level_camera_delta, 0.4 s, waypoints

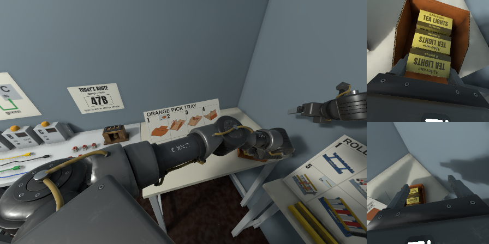R 533 316 472, 20 62 76, 97 0 -25, 98. L 392 576 482, 17 76 63, 97 0 -25, 81. Base. Head 38 38. Camera 608, 0 61 79, 100 0 0

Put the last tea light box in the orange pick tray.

R500500500 L500506500500500500516 B500500500
